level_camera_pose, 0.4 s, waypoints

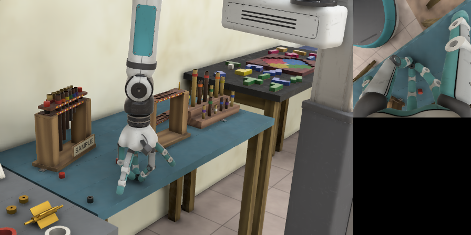R -76 588 1145, 0 100 0, -80 0 61, 11, tips 0 -13 146, 105 -34 136, 8 11 146, -9 11 146, -107 -35 134. Base. Camera 1223, 2 34 94, 100 -5 0
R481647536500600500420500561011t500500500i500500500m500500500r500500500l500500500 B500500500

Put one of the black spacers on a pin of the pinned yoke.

R484632547500600500420500561000t500511494i493502505m494493495r506492495l509503507
